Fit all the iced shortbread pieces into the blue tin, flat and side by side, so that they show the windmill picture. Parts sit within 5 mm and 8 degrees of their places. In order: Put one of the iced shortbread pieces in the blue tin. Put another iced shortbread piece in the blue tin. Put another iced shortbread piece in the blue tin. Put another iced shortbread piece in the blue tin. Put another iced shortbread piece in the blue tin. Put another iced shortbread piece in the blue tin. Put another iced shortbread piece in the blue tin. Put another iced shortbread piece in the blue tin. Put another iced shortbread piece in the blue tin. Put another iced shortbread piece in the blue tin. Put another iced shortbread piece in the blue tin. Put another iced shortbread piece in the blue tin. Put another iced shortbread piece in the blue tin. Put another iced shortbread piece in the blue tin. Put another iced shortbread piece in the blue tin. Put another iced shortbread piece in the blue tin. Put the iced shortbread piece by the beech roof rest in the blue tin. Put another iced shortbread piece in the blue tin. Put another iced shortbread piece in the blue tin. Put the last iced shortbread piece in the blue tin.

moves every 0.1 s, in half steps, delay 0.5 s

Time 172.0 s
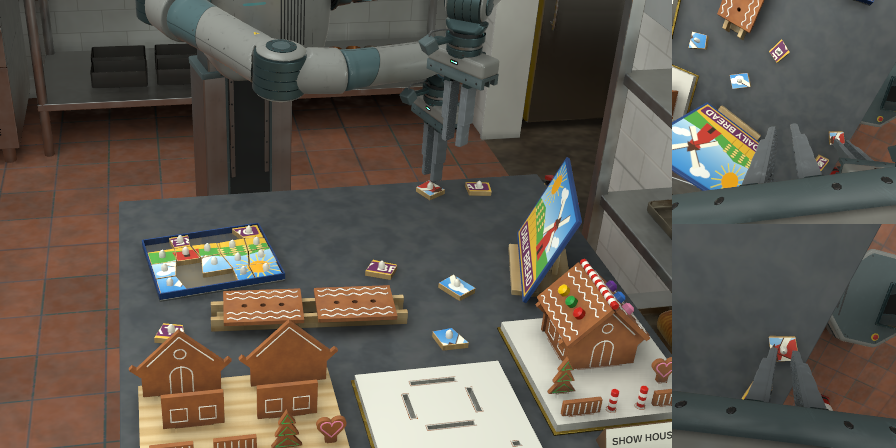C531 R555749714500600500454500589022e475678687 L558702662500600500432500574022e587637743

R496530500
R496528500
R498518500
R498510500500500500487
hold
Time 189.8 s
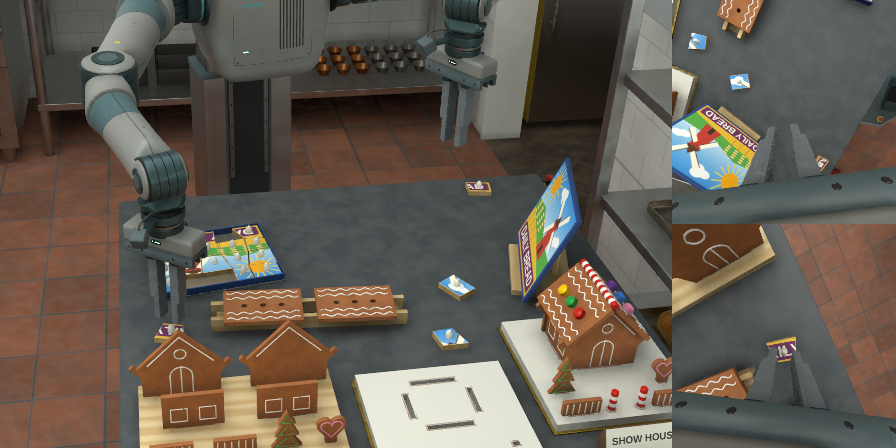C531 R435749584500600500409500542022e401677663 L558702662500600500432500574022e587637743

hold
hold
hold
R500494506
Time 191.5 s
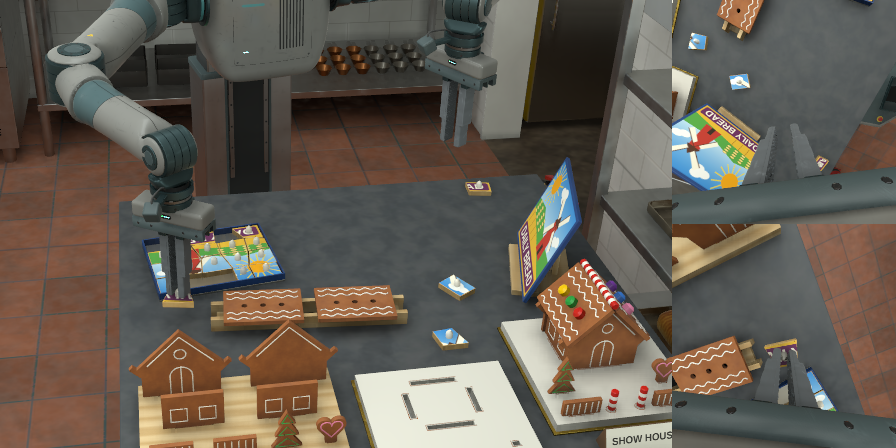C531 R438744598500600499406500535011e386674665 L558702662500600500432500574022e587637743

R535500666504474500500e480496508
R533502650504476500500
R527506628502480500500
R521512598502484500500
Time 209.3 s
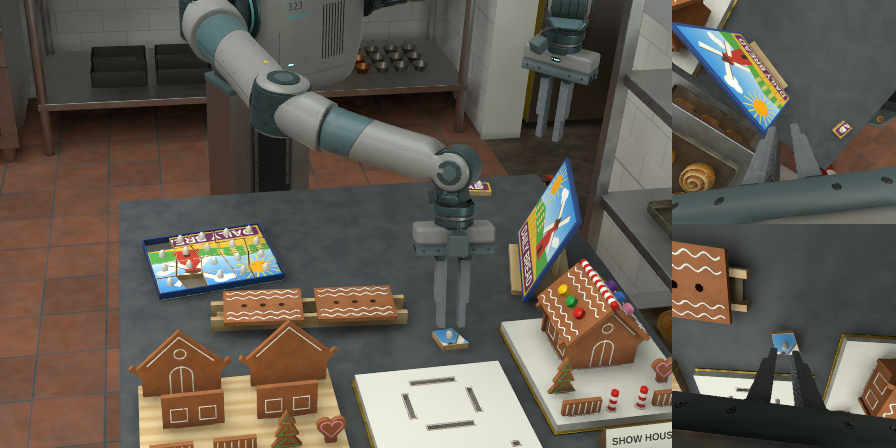C531 R553750584502596473600500509022e478677647 L604702670500600500419500558022e615637755

R498500504500500500497
hold
hold
R498496504
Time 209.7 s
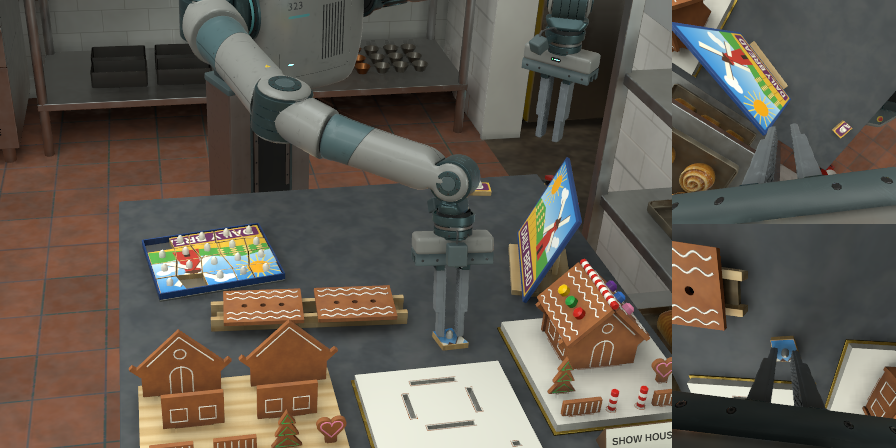C531 R552754584502596473600500509011e478680647 L604702670500600500419500558022e615637755

R498482504
R496464504500498500500
R484446508500488500500
R466440514500474500500
R434442521500452500500
R406448531500430500500
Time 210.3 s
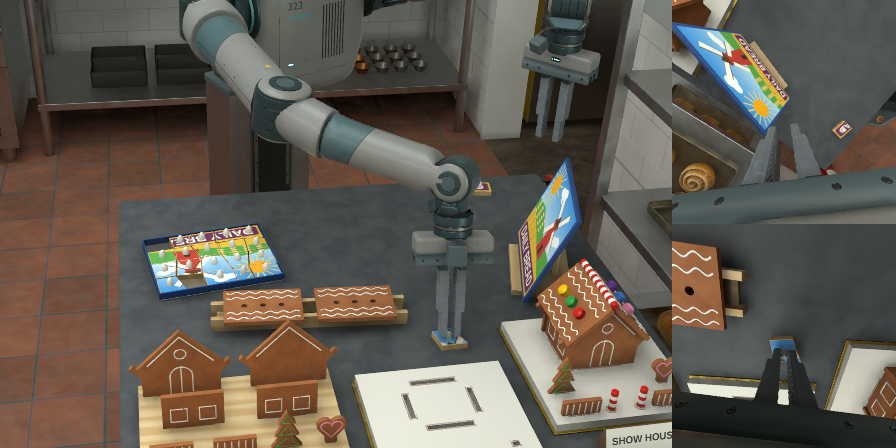C531 R552754584502596473600500509011e478680647 L604702670500600500419500558022e615637755

R378460539500406500500
R358476549502388500500
R346488553502378500500
R344494555502376500500
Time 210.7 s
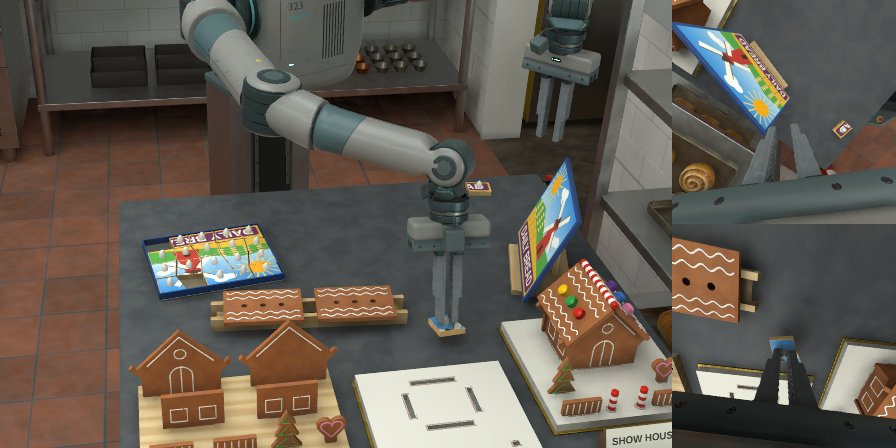C531 R550747585504596473598501517011e473676645 L604702670500600500419500558022e615637755

R346498555502376500500
R350498553502378500500
R352500553502380502500e376508529 Le496502492
R354498553502382500500e392504531
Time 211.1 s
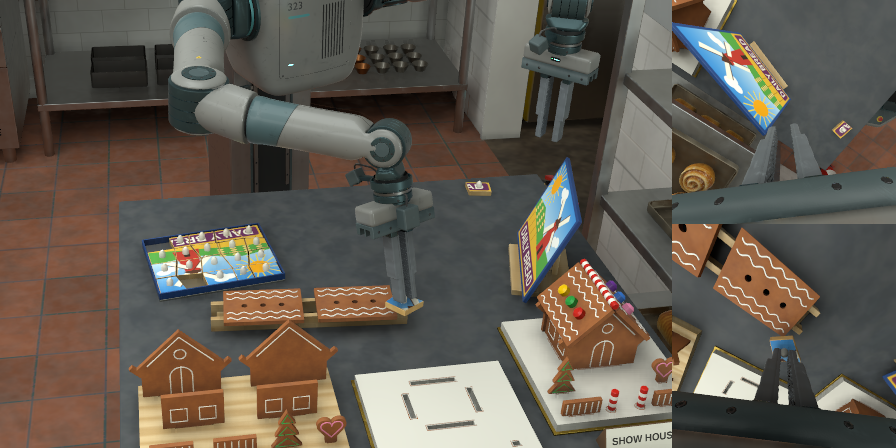C531 R530741591517596478576501565011e443672638 L603702670500600500419500558022e615637755

R354500553502382502500
R350500553502378500500
R346500555500374502500
R341500557502370500500
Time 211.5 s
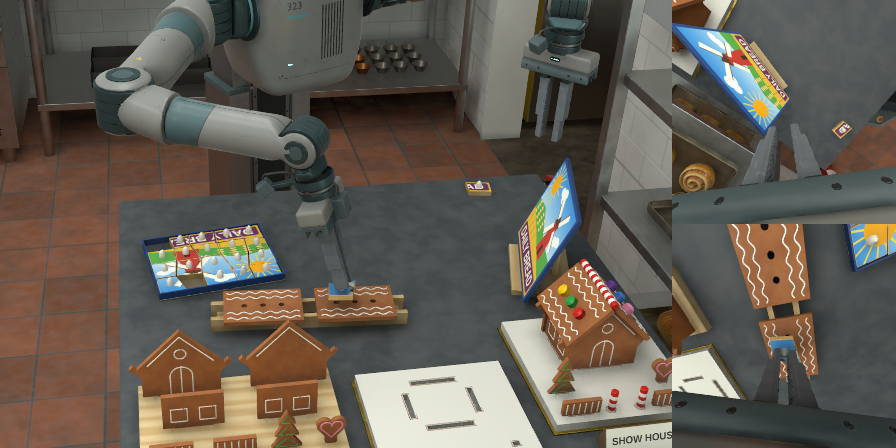C531 R504740600527596495515501599011e412675640 L603702670500600500419500558022e615637755

R339502557502370502500
R348510555502376502500
R360522549500388502500
R386530541500408502500
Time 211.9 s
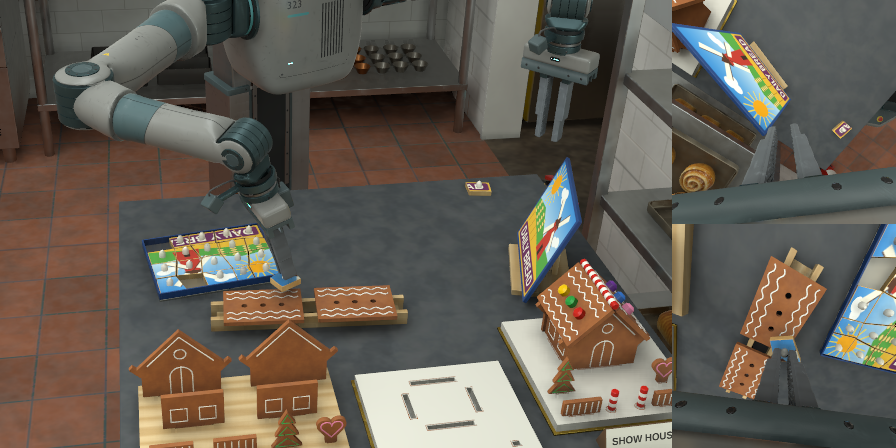C531 R483740607525596511457501590011e394675645 L603702670500600500419500558022e615636755

R414532531502430502500
R446522520502456502500
R474512512502476502500
hold
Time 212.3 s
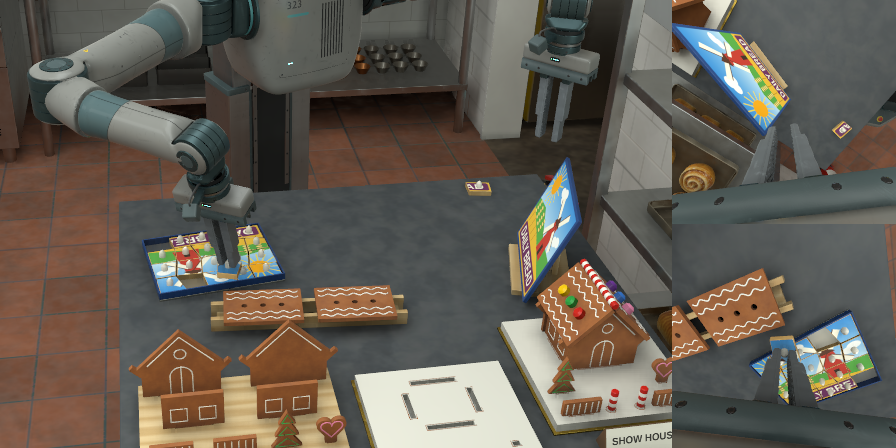C531 R454741617509596525405501531011e382676651 L603702670500600500419500558022e615636755

R498498504
hold
hold
hold
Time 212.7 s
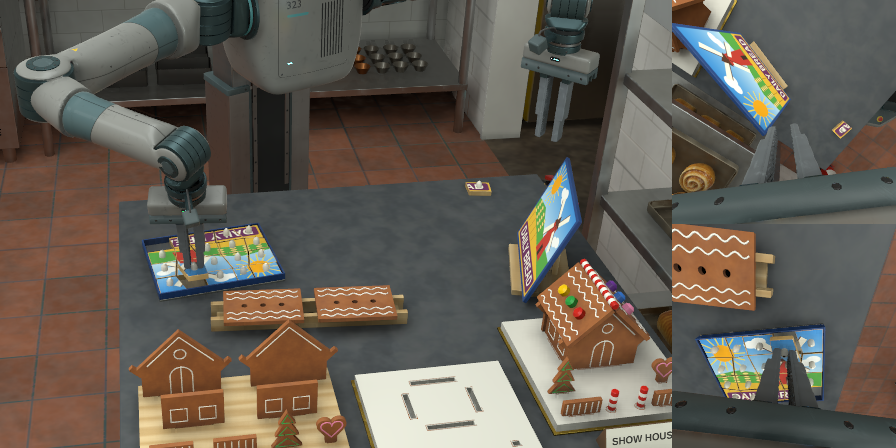C531 R440746621499596527400501492011e375677656 L603702670500600500419500558022e615636755

hold
R502498502
R504498502
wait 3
R500506502
R502518502
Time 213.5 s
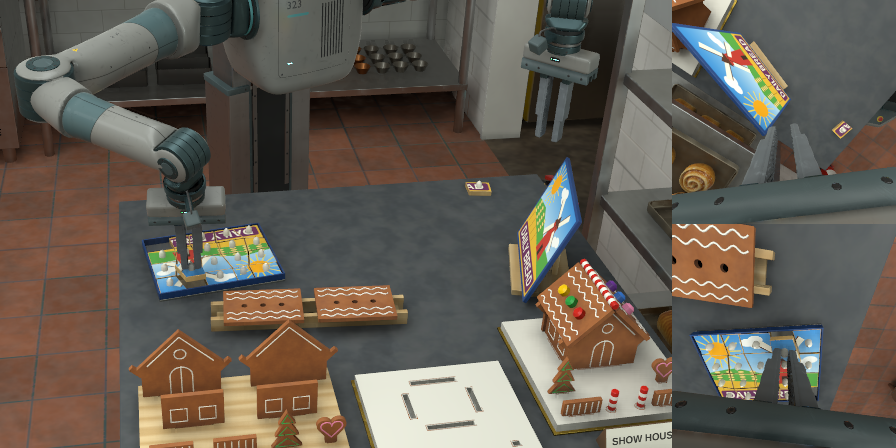C531 R439747621497596528401500490011e374677656 L603702670500600500419500558022e615636755

R502528502e506504496
R502530502e506502496
R500524502498502500500
R500516504
R500510504
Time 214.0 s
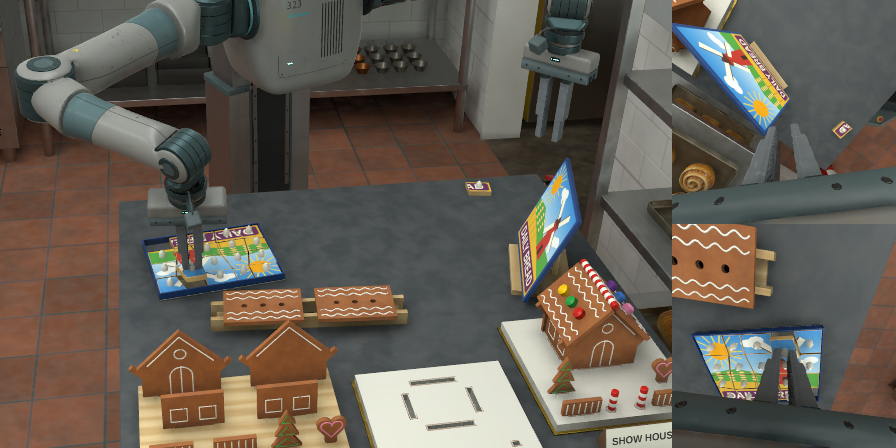C531 R440747621497596528401500490011e375677656 L603702670500600500419500558022e615636755

R500504504500500500511
hold
hold
hold
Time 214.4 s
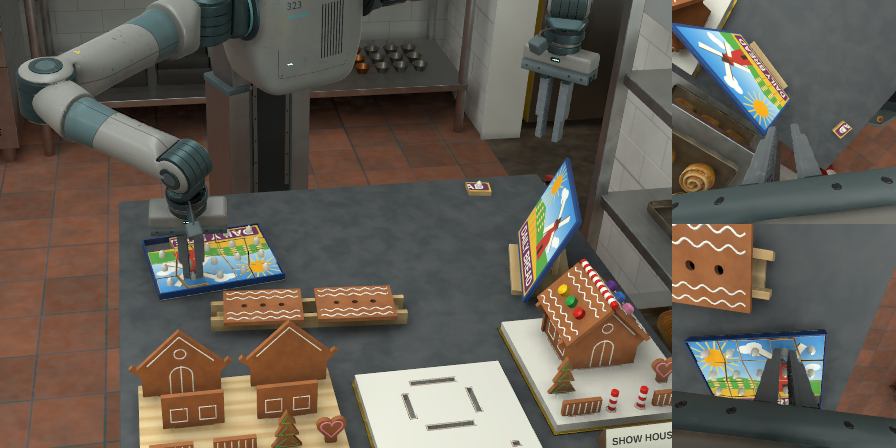C531 R440752621497596528401500490011e375678655 L603702670500600500419500558022e615637755

R500494502
R500478502
R502462504
R512454510
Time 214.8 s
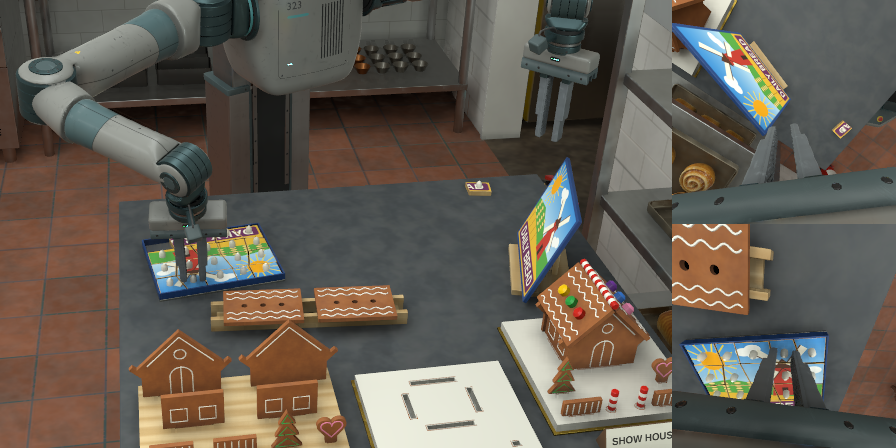C531 R440754621497596527400500490022e375678655 L603702670500600500419500558022e615637755

R526458518498500500500
R554472538496498500500
R583484559496498500500
R613494579494496498500
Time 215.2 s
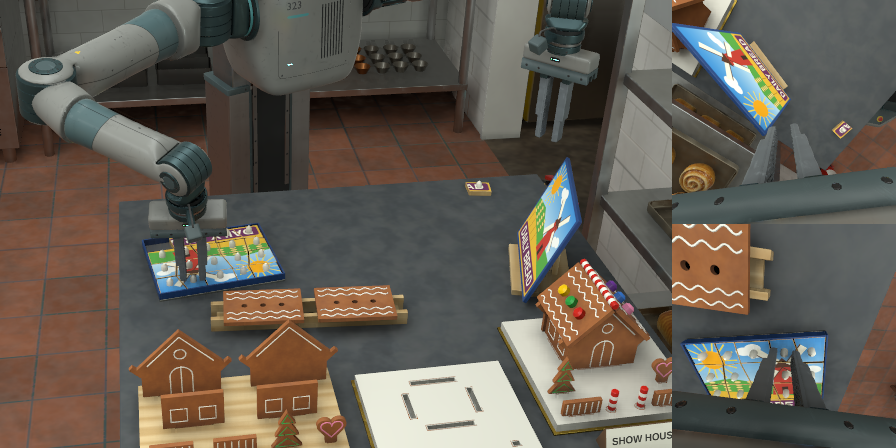C531 R440752621497596528400500490022e375678655 L603702670500600500419500558022e615637755

R631496591494496498500e568500461
R639498597492496498500
R643498599492496498500
R643498599492498498500
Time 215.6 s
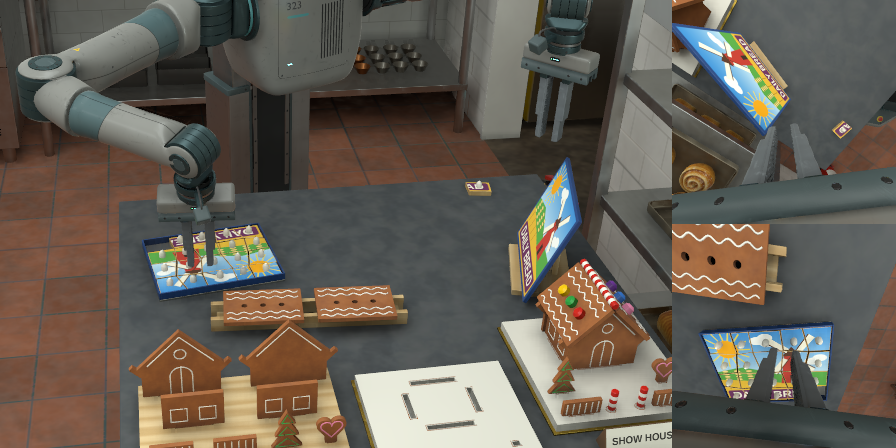C531 R445746625497597526400500490022e376677655 L603702670500600500419500558022e615637755

R643498601494498498500
R643496599494498498500e634508457
R643496599494496498500e648500461
R643496599492496498500
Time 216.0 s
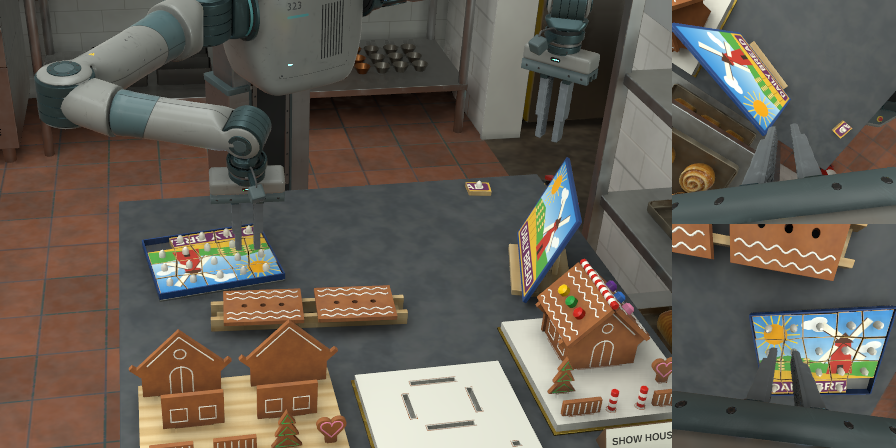C531 R466746639497598522401500488022e385677650 L603702670500600500419500558022e615637755

R641498601492496498500
R643498599492496498500
R643498599492496498500
R643498599492496498500
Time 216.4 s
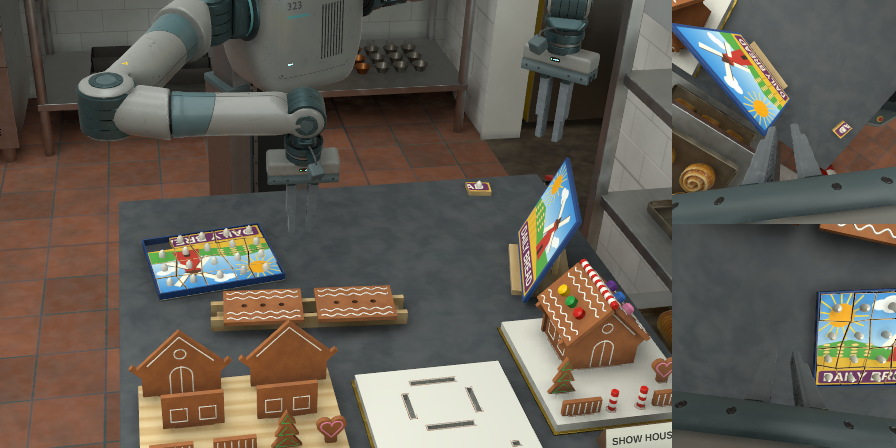C531 R490746655497598517401500486022e404678642 L603702670500600500419500558022e615637755

R641498599492496496500e674498526
R641498599492498496500
R641498599492498496500
R641498599492498496500
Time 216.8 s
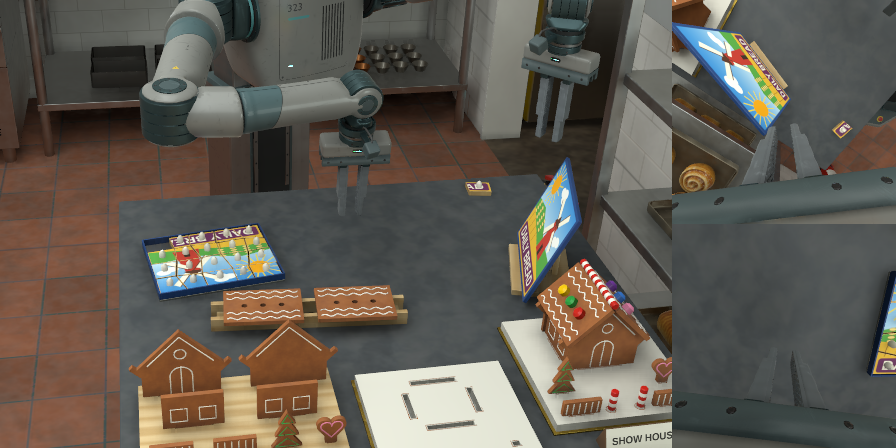C531 R514746671497599513401499484022e431678638 L603702670500600500419500558022e615637755

R641498597492496496500
R641498597492496496500
R639498595492496496500
R623502585
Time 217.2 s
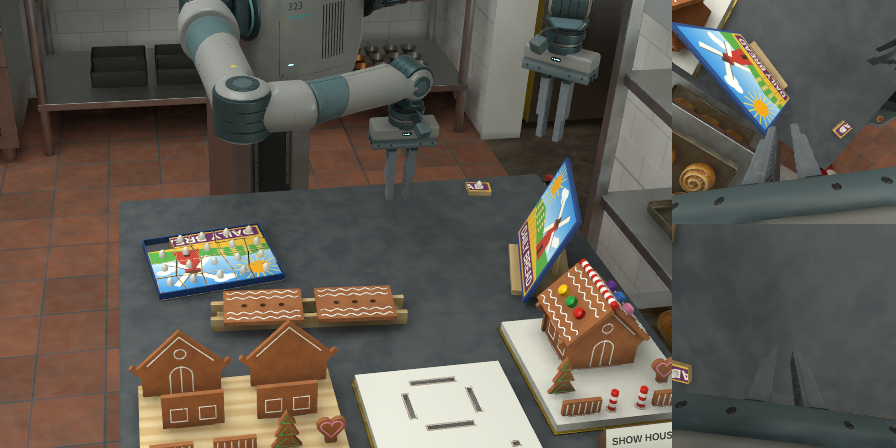C531 R538746688498600508402499482022e461678641 L604702670500600500419500558022e615637755

R603506571494498496500
R576512551496498498500
R552516534496498498500
R528514518
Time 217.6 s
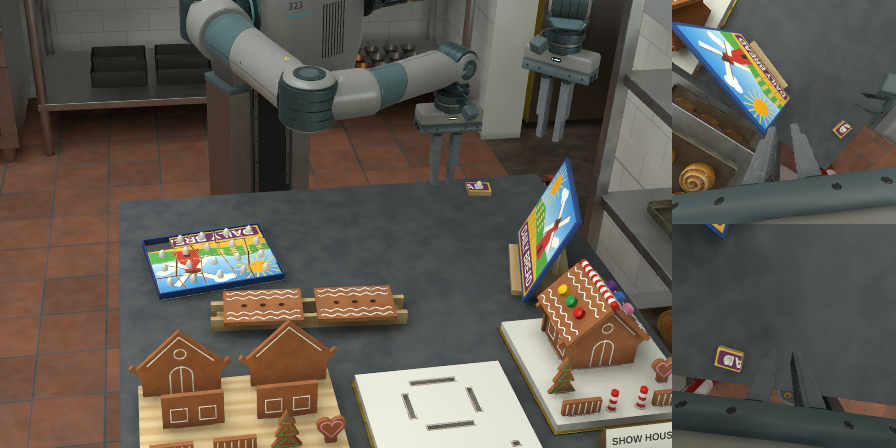C531 R562746704499600503402499480022e489677653 L604702670500600500419500558022e615637755

hold
hold
hold
hold
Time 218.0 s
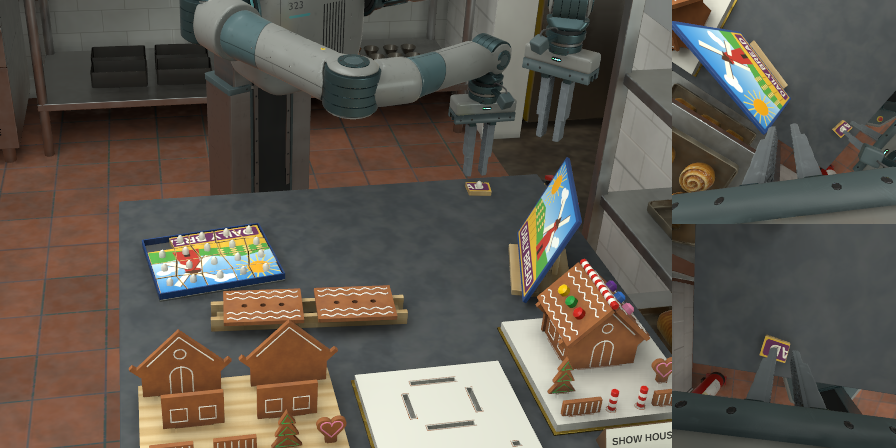C531 R580747716499600500402499479022e508677667 L604702670500600500419500558022e615637755

hold
hold
R494498500
hold
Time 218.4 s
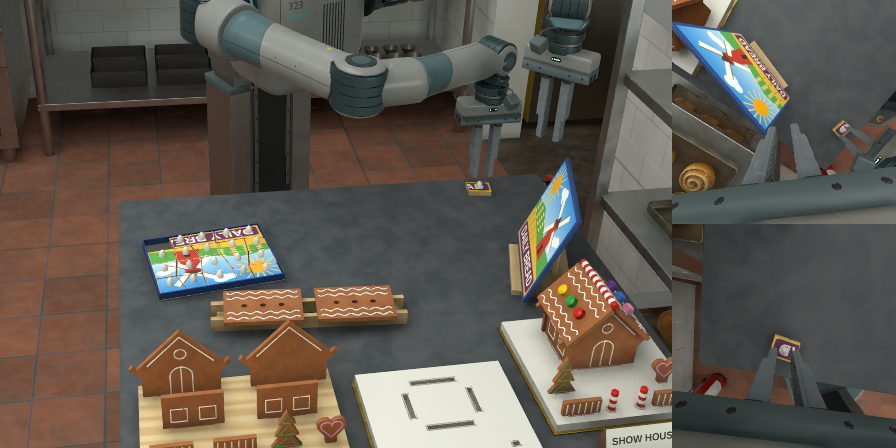C531 R582749717500600500402500479022e512678671 L604702670500600500419500558022e615637755

hold
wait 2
R498512498
R496526498
R496532498
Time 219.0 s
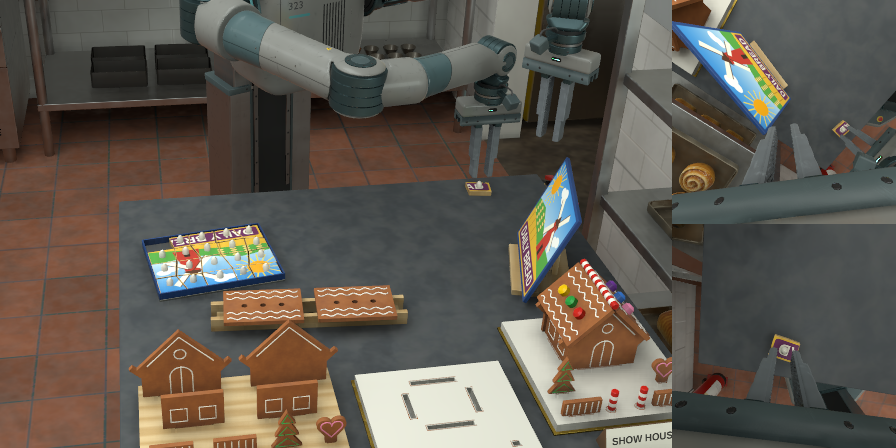C531 R582749717500600500402500478022e512678670 L604702670500600500419500558022e615637755

R496528500
R498518500
R498510502500500498488
hold
hold
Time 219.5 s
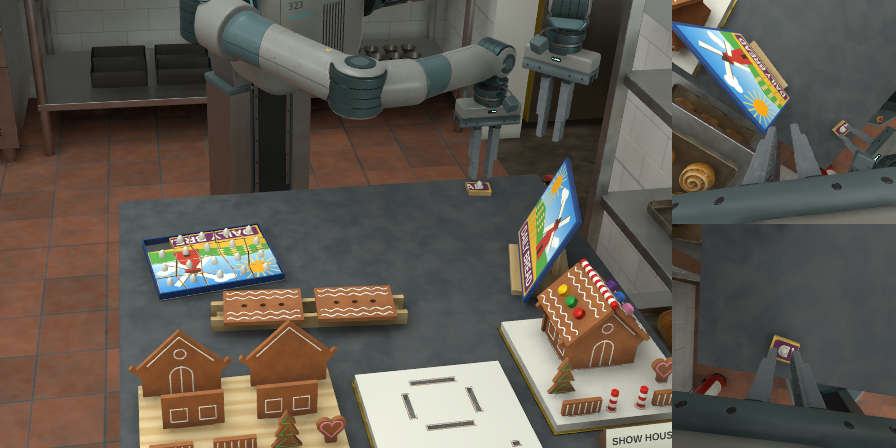C531 R582751717500600500402500479022e511679670 L604702670500600500419500558022e615637755

R498500500500500500497
hold
hold
R498496500
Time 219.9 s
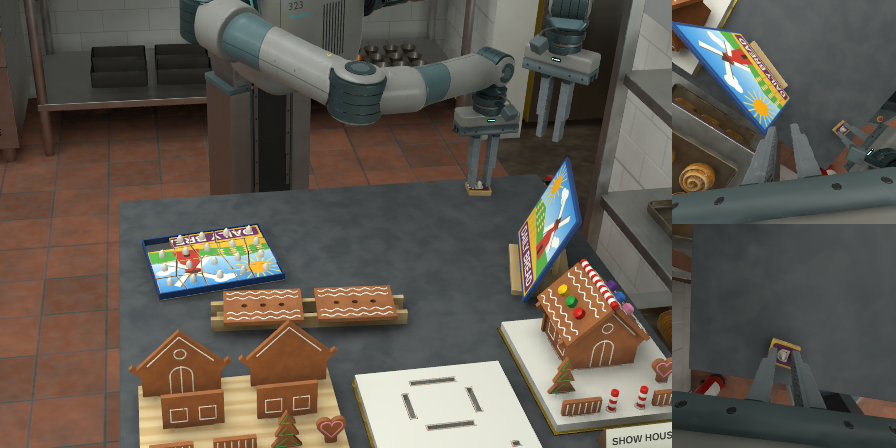C531 R582755717500600500402500479017e511682670 L604702670500600500419500558022e615637755

R498480500
R494462500
R484448496500506500500
R466446490500514500500
R442454477500528500500
R420464467500538500500
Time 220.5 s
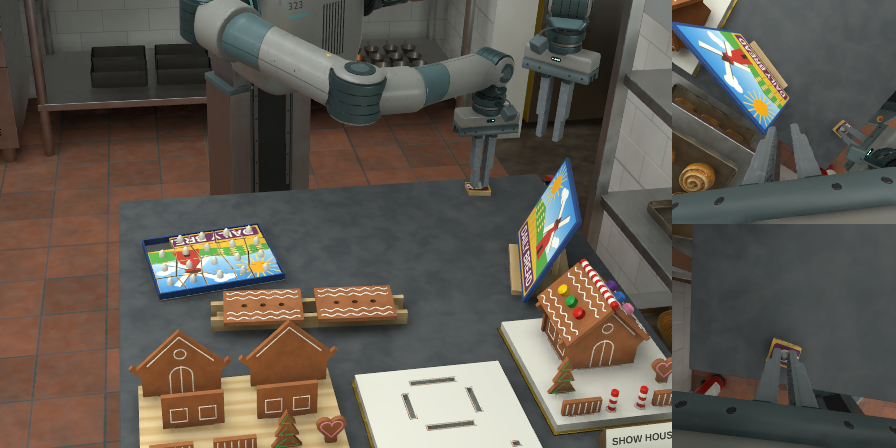C531 R582755717500600500402500479011e511682670 L604702670500600500419500558022e615637755

R388478455500556500500
R358488445502568500500
R339496435502578500500
R331498433502582502500
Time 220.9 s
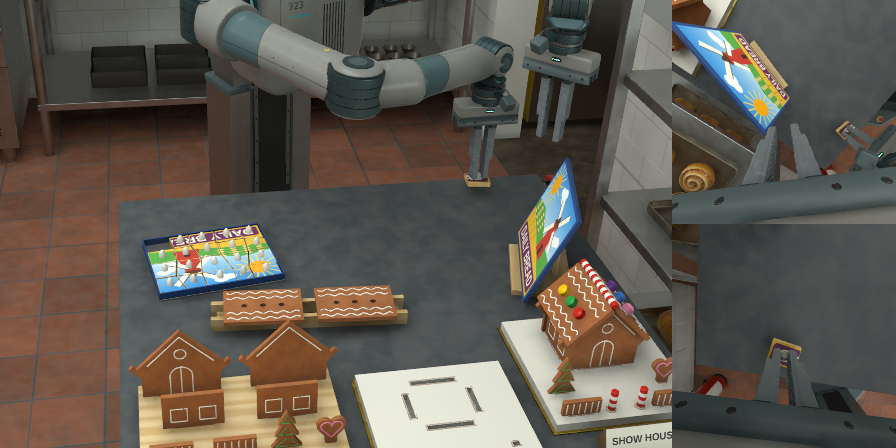C531 R580748716500600500402500481011e510678669 L604702670500600500419500558022e615637755

R329500432500584502500e345500425
R329500432500584502500e337496435
R329500432500584502500
R331500433502584502500
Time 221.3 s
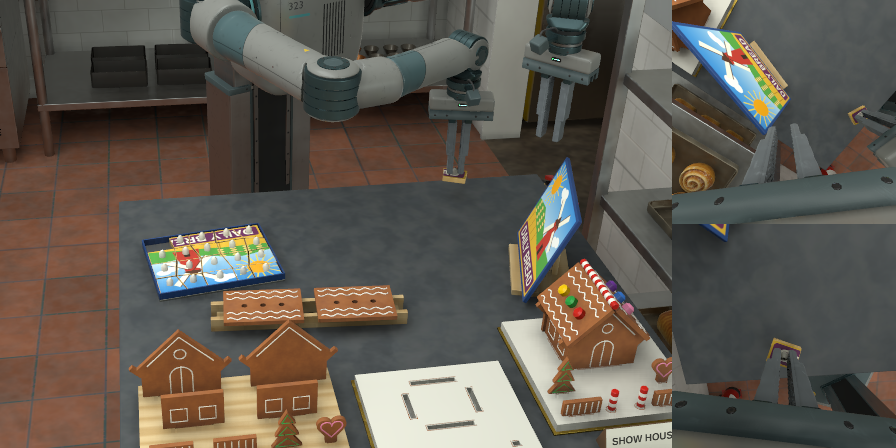C531 R564744710501600499400501509011e497675658 L604702670500600500419500558022e615637755

R331498433502584502500
R331498433502584502500
R331498433500584504500e292500498
R331498433500584504500e286496516
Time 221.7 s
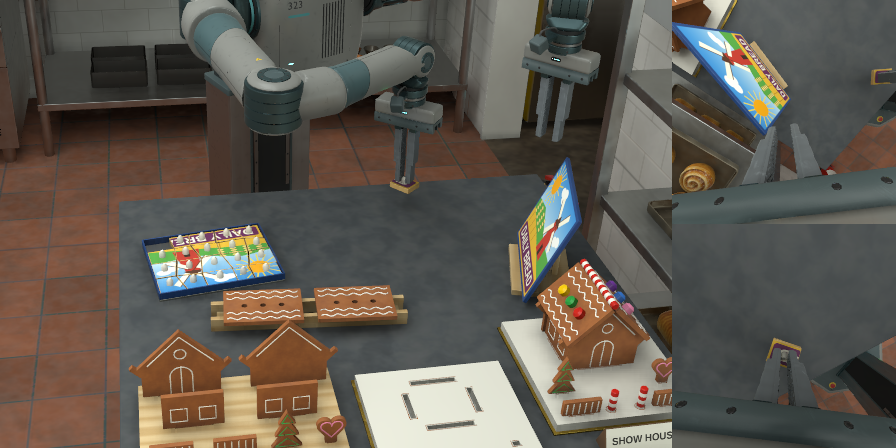C531 R536744698501600499416501554011e471675644 L604702670500600500419500558022e615636755

R331498435500584504500e282494536
R331500435500584502500e279498558
R333498435500584502500e285498578
R333500435500584502500e293494596
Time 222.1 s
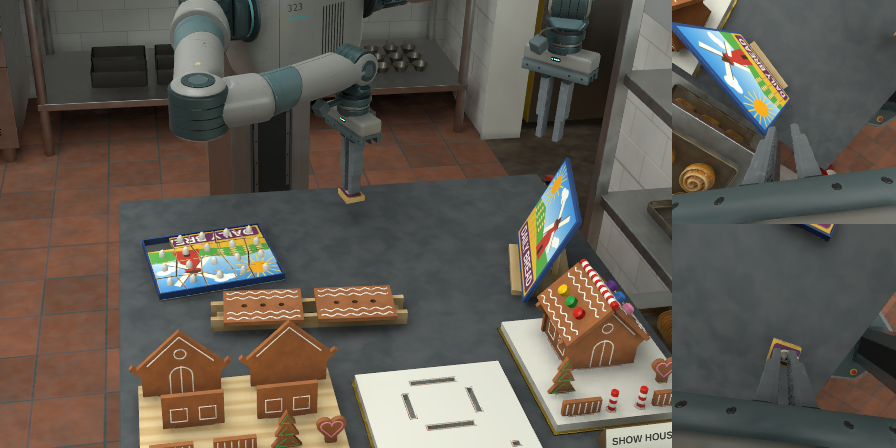C531 R509744687501600500451501587011e439676638 L603702670500600500419500558022e615637755

R335500435500584502500
R335498433500584502500
R335498433500584502500
R337498435498582502500
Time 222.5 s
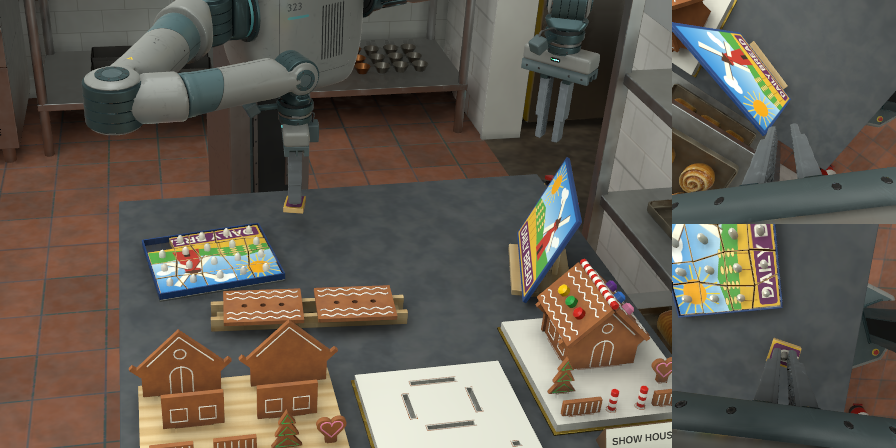C531 R480744675500600500497500600011e402675642 L603702670500600500419500558022e615637755

R354502443498572502500
R378506453498560502500
R410512463498544502500
R436518475498532502500
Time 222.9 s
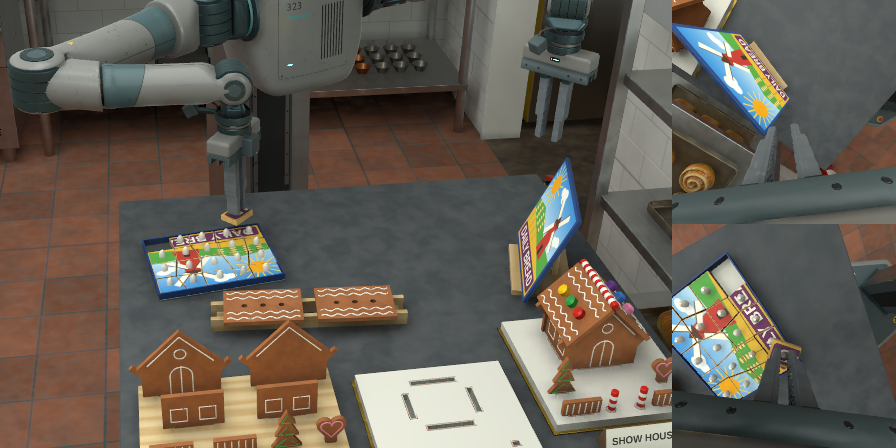C531 R452744663500600501545499589011e368674661 L603702670500600500419500558022e615637755

R464514486500518502500
hold
R496500500
hold
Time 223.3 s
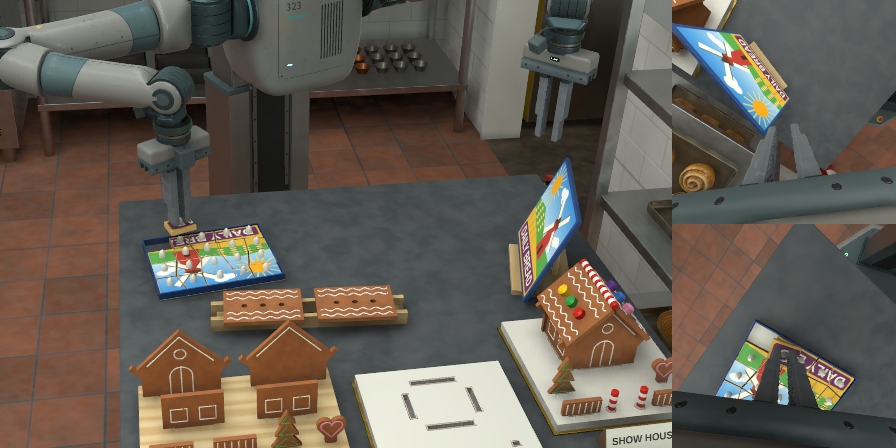C531 R427744653500600501578499562011e347674682 L603702670500600500419500558022e615637755

R500498504498500500500
hold
hold
hold
